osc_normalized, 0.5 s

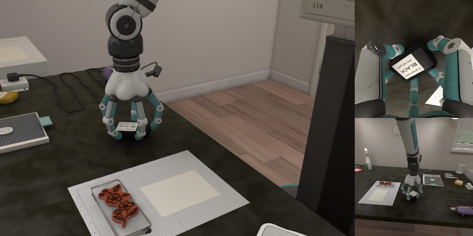R 631 -186 33, -1 0 -100, 62 78 0, 68, tips 0 -44 146, 51 -17 146, 24 33 146, -23 34 146, -51 -16 146. Camera 958 495 428, -50 -74 -44, -83 56 0

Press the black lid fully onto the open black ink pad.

[0.089, 0.051, -0.079, 0.001, -0.002, 0.167, 0.33, 0.000, 0.000, 0.000, 0.000, 0.000, 0.000, 0.000, 0.000, 0.000, 0.000, 0.000, 0.000, 0.000, 0.000, 0.000]
